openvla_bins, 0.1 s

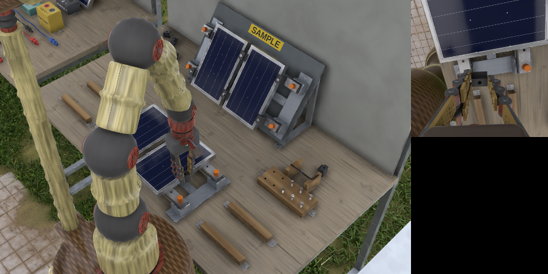R -65 111 1713, 1 69 72, 82 -42 39, 29. Base. Camera 1475, 0 -69 -73

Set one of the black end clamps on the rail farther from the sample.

121 133 131 128 124 125 0 128 128 128
